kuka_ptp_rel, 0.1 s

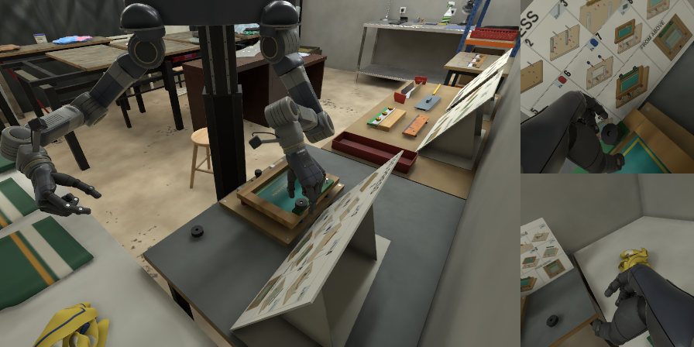R joints 81 53 -76 78 108 -62 -3, 511 -302 141, 0 82 -57, 100 0 0, 25, tips 15 19 124, 15 74 125, 7 44 74, -10 40 66, -22 39 60. L joints 45 35 -68 106 2 -97 56, 498 217 87, 0 0 -100, -86 -50 0, 40, tips 15 -9 124, 15 -85 126, 6 -43 74, -10 -40 66, -21 -39 59. Torso joints 620. Base. Camera 1029 70 561, -82 6 -58, 8 100 -1

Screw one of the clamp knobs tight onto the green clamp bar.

R: GRIP(24.6)
L: GRIP(34.3)
